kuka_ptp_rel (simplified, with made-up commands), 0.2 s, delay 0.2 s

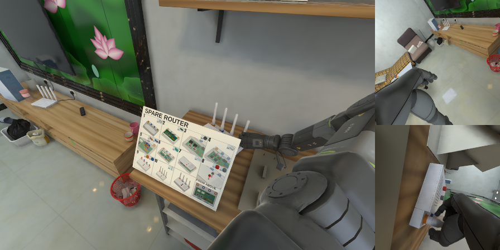R joints 32 100 -96 87 -118 -44 136, 302 -627 61, 70 -44 -56, 53 85 0, 18, tips 15 24 124, 15 70 126, 6 43 74, -10 40 66, -21 39 60. L joints 55 111 -19 125 101 -81 36, 295 417 426, 0 0 -100, -98 -17 0, 96, tips 15 12 123, 21 -106 124, 4 -106 125, -13 -107 122, -28 -104 102. Torso joints 319. Base. Head -39 40. Camera 65 -55 639, 58 -48 -66, -63 -77 1

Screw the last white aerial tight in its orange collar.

R: GRIP(16.6)
R: SET_thumb({thumb_x -0.1, thumb_y 1.0, thumb_z 0.0})
R: SET_index({index_x 0.0, index_y -1.8, index_z 0.0})
